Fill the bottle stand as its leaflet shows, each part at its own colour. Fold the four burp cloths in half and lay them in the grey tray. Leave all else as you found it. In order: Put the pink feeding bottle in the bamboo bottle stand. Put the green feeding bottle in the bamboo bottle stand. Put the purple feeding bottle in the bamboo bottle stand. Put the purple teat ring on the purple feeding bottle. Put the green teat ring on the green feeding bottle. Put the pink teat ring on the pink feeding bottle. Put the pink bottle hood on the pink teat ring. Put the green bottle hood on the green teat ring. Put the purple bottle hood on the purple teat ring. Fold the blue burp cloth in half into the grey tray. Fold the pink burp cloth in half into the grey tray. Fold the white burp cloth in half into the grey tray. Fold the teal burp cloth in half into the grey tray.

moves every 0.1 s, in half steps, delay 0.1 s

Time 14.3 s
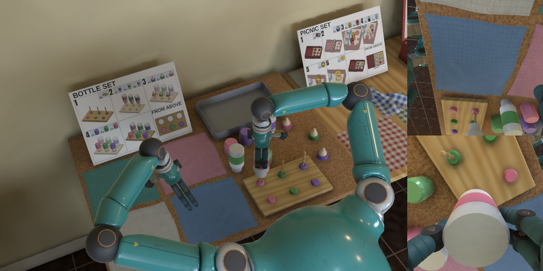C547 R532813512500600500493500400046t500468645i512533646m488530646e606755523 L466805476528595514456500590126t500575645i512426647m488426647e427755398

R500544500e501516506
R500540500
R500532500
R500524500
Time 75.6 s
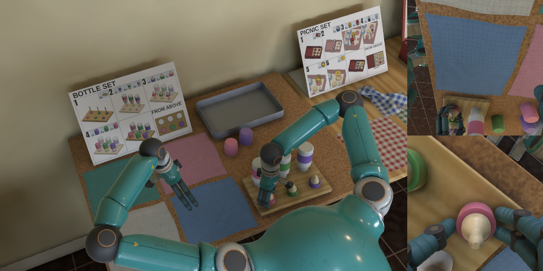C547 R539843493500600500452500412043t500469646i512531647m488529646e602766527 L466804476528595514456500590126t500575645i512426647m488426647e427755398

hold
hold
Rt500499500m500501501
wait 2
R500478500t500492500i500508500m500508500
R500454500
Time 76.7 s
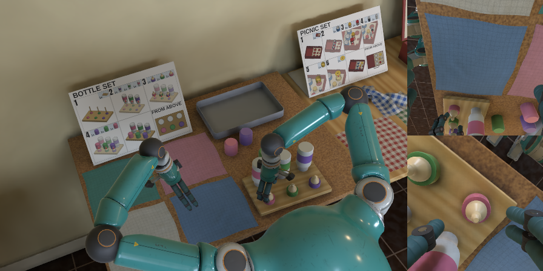C547 R539830493500600500452500412068t500457645i512542647m488542647e605759525 L466804476528595514456500590126t500575645i512426647m488426647e427755398

R498412505e512462485
R494424514500496500500e507472487
R480452540500488500500
R466480565499482498500
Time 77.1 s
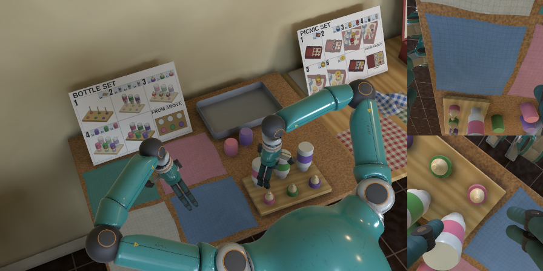C547 R538811494500600500453500412069t500456646i512543647m488542647e608750522 L467804476528595514456500590126t500575645i512426647m488426647e427755398

R459496577499480498500
R458500580500478500500
R459500582501478502500
R457500583500478500500
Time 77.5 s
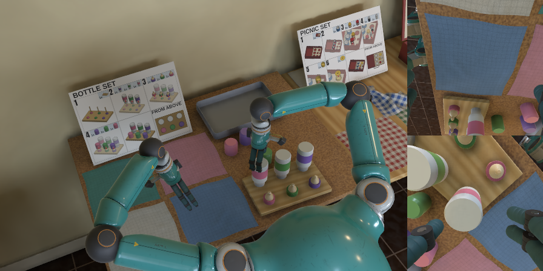C547 R530808510500600499466499406069t500456646i512543647m488542647e603754523 L466805476528595514456500590126t500575645i512426647m488426647e427755398

R457502583502478499500
R458504580503476501500
R458512580501476502500
R460520579500476500500
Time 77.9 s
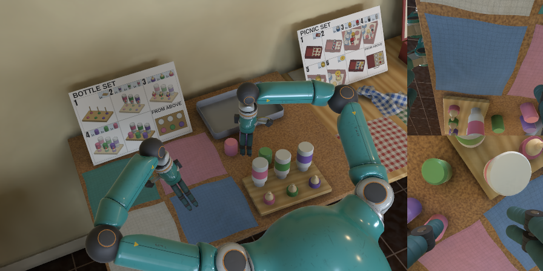C547 R521809529500600500483500401069t500456646i512543647m488542647e595758524 L466805476528595514456500590126t500575645i512426647m488426647e427755398

R460524579500476500500
R460526579501478502500
R462528574503480501500
R466532565503480501500
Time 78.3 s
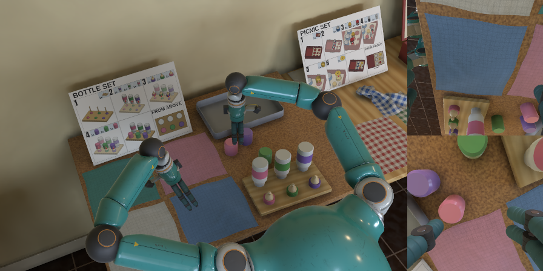C547 R512814546500600499501499400069t500456646i512543647m488542647e582764523 L466805476528595514456500590126t500575645i512426647m488426647e427755398

R477542543503486501500
R490552521
R496550506501498502500
R498540501
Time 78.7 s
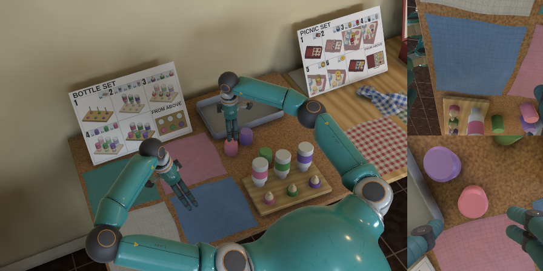C547 R508823556501600500510500401069t500456646i512543647m488542647e573770520 L466805476528595514456500590126t500575645i512426647m488426647e427755398

R498522501
R500508500
hold
hold
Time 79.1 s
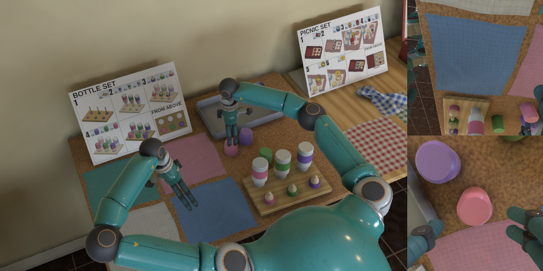C547 R507828556500600500511500401069t500456646i512543647m488542647e573773521 L466805476528595514456500590126t500575645i512426647m488426647e427755398

R500518500
R500536500t500505500i500496500m500496500
R501542502t500503500i500497500m500498500
R499540503t500507500i500495500m500495500
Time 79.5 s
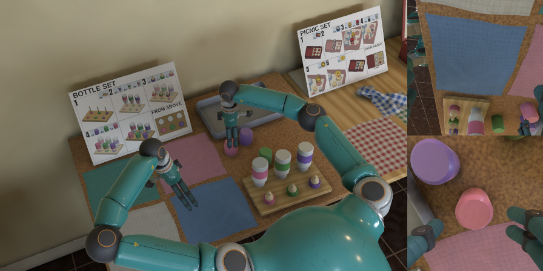C547 R507832556500600500511500401068t500457646i512542647m488542647e574775522 L466805476528595514456500590126t500575645i512426647m488426647e427755398

R498536501t500500499i500499500m500499500
R500530500t500499500
R501524502i500501500m500501500
R501518502
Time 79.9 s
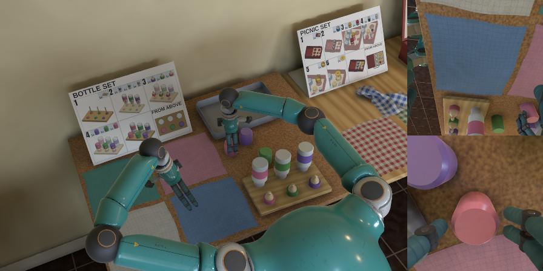C547 R507840556500600500511500401062t500460645i512539647m488539647e574779522 L466805476528595514456500590126t500575645i512426647m488426647e427755398

R500510500
hold
hold
hold
Rt500505500i500495500m500495500
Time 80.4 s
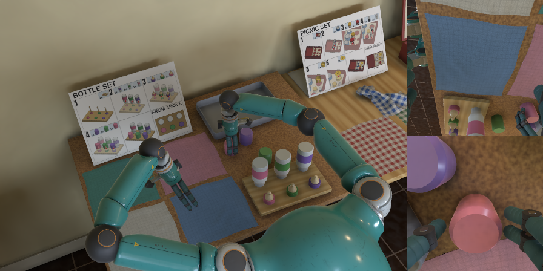C547 R507843557500600500511500401063t500459645i512539647m488539647e574780522 L466804476528595514456500590126t500575645i512426647m488426647e427755398

hold
Rt500505500i500495500m500495500
Rt500505500i500495500m500495500
Rt500505500i500495500m500495500
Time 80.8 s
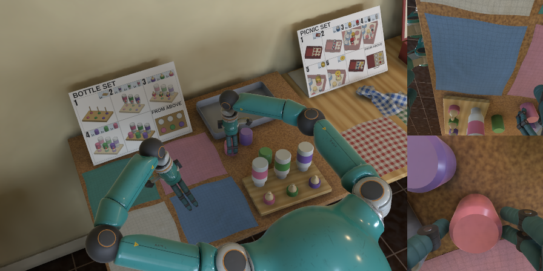C547 R507842557500600500511500401054t500464646i512535647m488535647e574780522 L466804476528595514456500590126t500575645i512426647m488426647e427755398

Rt500505500i500495500m500495500
Rt500505500i500495500m500495500
Rt500505500i500495500m500495500
Rt500500499i500500499m500494500
Rt500509497i500493498m500494498
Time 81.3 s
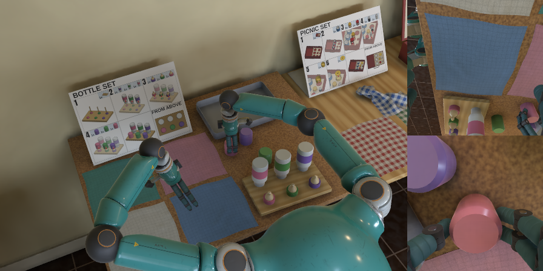C547 R507842557500600500511500401044t500469646i512530647m488529647e574780522 L466805476528595514456500590126t500575645i512426647m488426647e427755398

Rt500519494i500487496m500488496
Rt500526491i500481495m500483494
Rt500524492m500482495
hold
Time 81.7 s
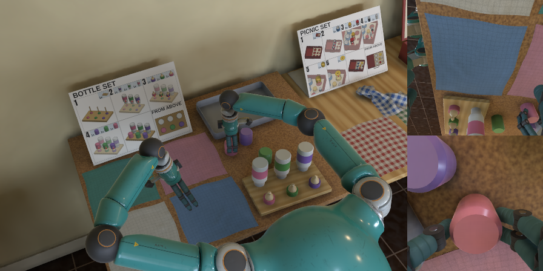C547 R507842557500600500511500401040t500471645i512529646m488528646e574780522 L466805476528595514456500590126t500575645i512426647m488426647e427755398

hold
R500478500
R500454500
R502430499
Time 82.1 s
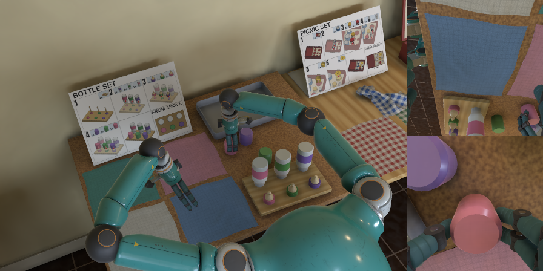C547 R507839557500600500511500401040t500471645i512529646m488527646e574780522 L466805476528595514456500590126t500575645i512426647m488426647e427755398

R505420493500502500500
R514422475500508500500e526448502
R521432453500514500500
R528438441502518499500
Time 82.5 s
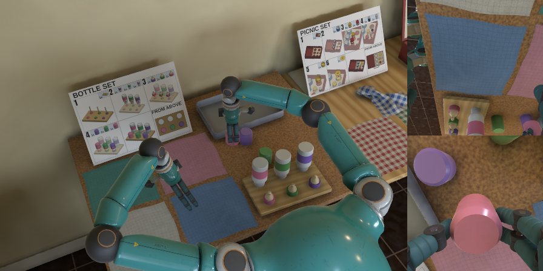C547 R509823553500600500507500400040t500471645i512529646m488527646e576770522 L466805476528595513456500590126t500575645i512426647m488426647e427755398

R531440434499520498500
R533440433499520498500
R533444433500520500500
R534452431500520500500
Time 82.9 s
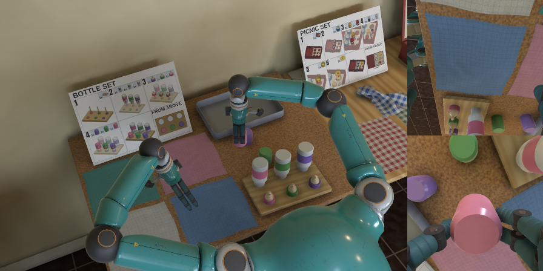C547 R516810538500600501492501400040t500471645i512529646m488527646e587761523 L466804476528595514456500590126t500575645i512426647m488426647e427755398

R537464427497522499500
R538482422497522499500
R541494418500522500500
R545500416500522500500
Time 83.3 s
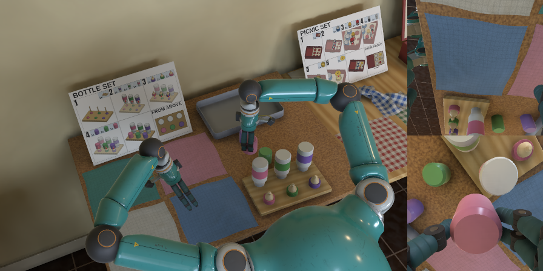C547 R524803522500600501476501403040t500471645i512529646m488527646e597754523 L466805476528595514456500590126t500575645i512426647m488426647e427755398

R545500416497522499500
R543500417497522499500e531476491
R542502420500522500500
R538512429500520500500
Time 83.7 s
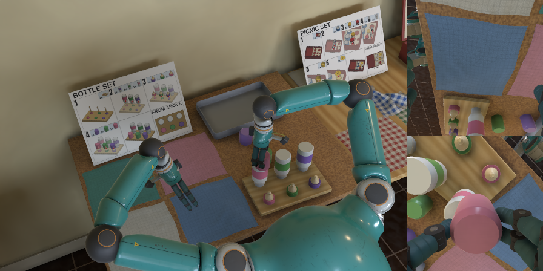C547 R534803503500600500460500408040t500471645i512529646m488527646e605750522 L466805476528595514456500590126t500575645i512426647m488426647e427755398

R530526444499516498500
R516544469
R503556489498502501500
R500556500
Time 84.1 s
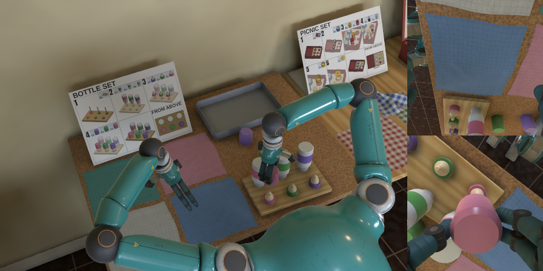C547 R539811493500600501452501412040t500471645i512529646m488527646e608749521 L466804476528595514456500590126t500575645i512426647m488426647e427755398

R500544500
R500524500
hold
hold
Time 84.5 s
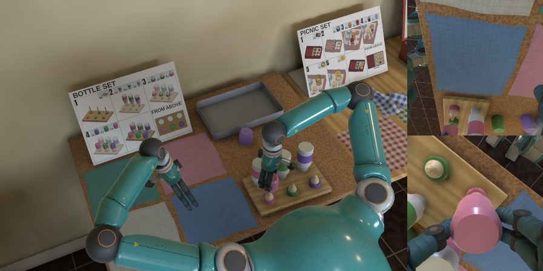C547 R539818493500600500452500412040t500471645i512529646m488527646e607754523 L466804476528595514456500590126t500575645i512426647m488426647e427755398

R500500500
R500504500
R498518501
R497534499
R497544499
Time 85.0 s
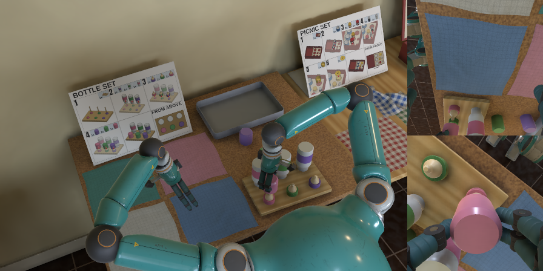C547 R539821493500600500452500412040t500471645i512529646m488527646e607755523 L467804476528595514456500590126t500575645i512426647m488426647e427755398

R499544498
R500540500
R500534500e495508503
R500528500e497508504
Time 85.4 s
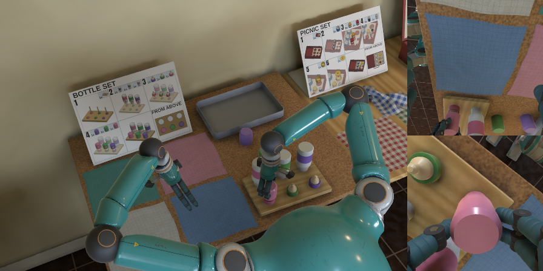C547 R538830493500600500452500412040t500471645i512529646m488527646e605759525 L466804476528595514456500590126t500575645i512426647m488426647e427755398

R500522500e497510504
R500516500
R500510500
R500506500
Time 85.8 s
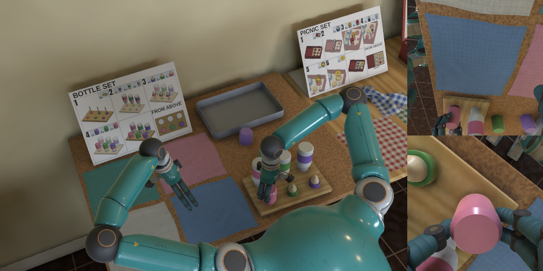C547 R538835493500600500452500412040t500471645i512529646m488527646e604761526 L466805476528595514456500590126t500575645i512426647m488426647e427755398

hold
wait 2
R500502500
R500504500
R500508500
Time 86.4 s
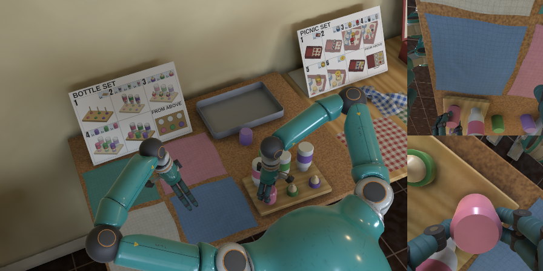C547 R538835493500600500452500412040t500471645i512529646m488527646e604762526 L466805476528595514456500590126t500575645i512426647m488426647e427755398

R500508500
R500508500
R500506500
R500506500
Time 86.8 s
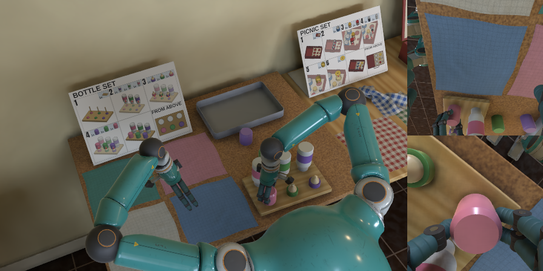C547 R538837493500600500452500412040t500471645i512529646m488527646e603763526 L466804476528595514456500590126t500575645i512426647m488426647e427755398

R500506500
R500506500
R500508500
hold
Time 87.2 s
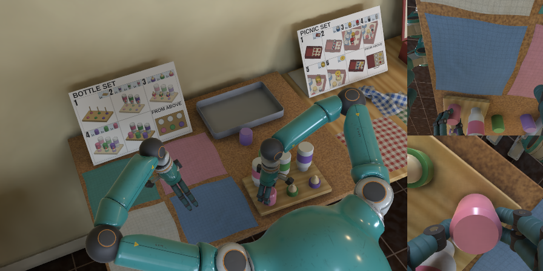C547 R538838493500600500452500412040t500471645i512529646m488527646e603763526 L467804476528595514456500590126t500575645i512426647m488426647e427755398

hold
R500504500t500517495i500486497m500487496
R500500500t500506499i500495499m500495499
Rt500499500i500501500m500501500
Rt500498500i500502500m500502500
Rt500498500i500503500m500503500
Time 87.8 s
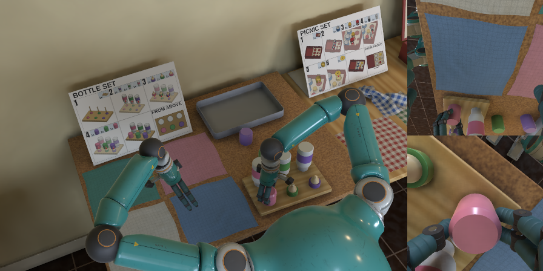C547 R538838493500600500452500412043t500468645i512530646m488528646e603763526 L466805476528595514456500590126t500575645i512426647m488426647e427755398

Rt500497500i500504500m500504500
Rt500490500i500511500m500512500
Ri500509500m500510500
hold
hold
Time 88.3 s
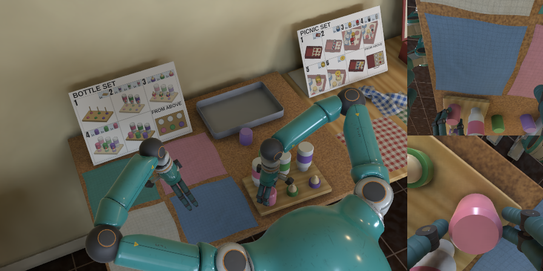C547 R538838493500600500452500412061t500460645i512539646m488538646e603763526 L466804476528595514456500590126t500575645i512426647m488426647e427755398

Ri500501501
hold
R500496500
R500478500
R500456500
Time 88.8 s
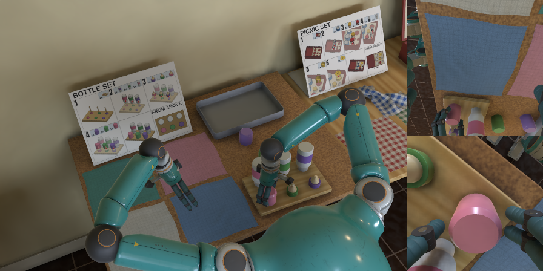C547 R538837493500600500452500412066t500458645i512541647m488540646e603763526 L466805476528595514456500590126t500575645i512426647m488426647e427755398

R500434500
R502420499
R500412500
R500412504
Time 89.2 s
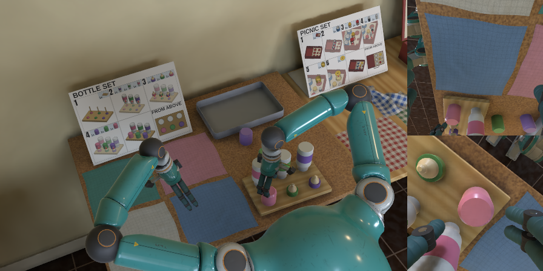C547 R538822493499600500452500412066t500458645i512541647m488540646e606756524 L466804476528595514456500590126t500575645i512426647m488426647e427755398

R499432525e516472487
R501456551499498498500e521486493
R503480575499496498500
R501494589500496500500
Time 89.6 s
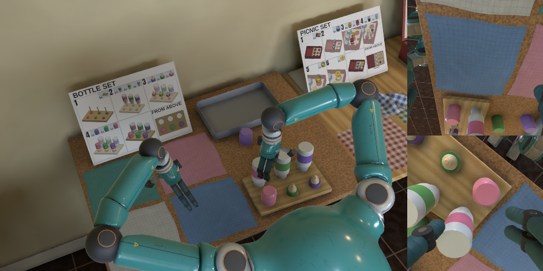C547 R539808501500600500453500412066t500458645i512541647m488540646e610751522 L466804476528595514456500590126t500575645i512426647m488426647e427755398

R501502594500496500500
R501502594500494500500
R501500594
R501500594502496499500
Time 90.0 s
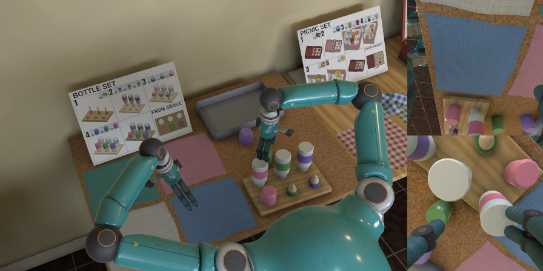C547 R539808521500600499456499410066t500458645i512541647m488540646e613755523 L466805476528595514456500590126t500575645i512426647m488426647e427755398

R503502593502494499500
R502508587
R502532560501498502500
R500558531e501520506
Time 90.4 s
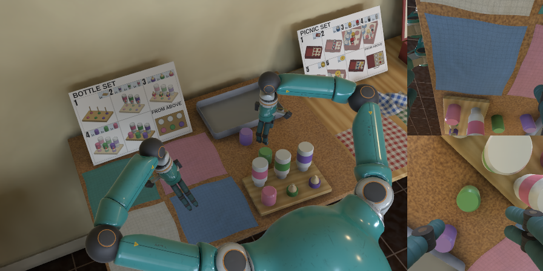C547 R540810541500600499459499409066t500458645i512541647m488540646e612758525 L466804476528595514456500590126t500575645i512426647m488426647e427755398

R499568512
R499564503
R499554498
R499544498
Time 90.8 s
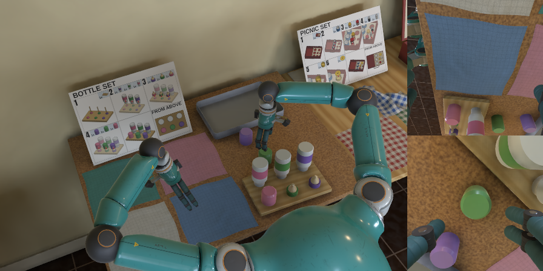C547 R540824543500600500459500409066t500458645i512541647m488540646e612764526 L466804476528595514456500590126t500575645i512426647m488426647e427755398

R500526500
hold
hold
hold
R500516500
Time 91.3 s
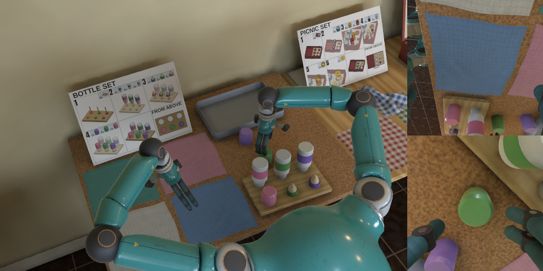C547 R540829543500600500459500409066t500458645i512541647m488540646e613766527 L466804476528595514456500590126t500575645i512426647m488426647e427755398

R500534500
R500542500
R498540501
R500536500
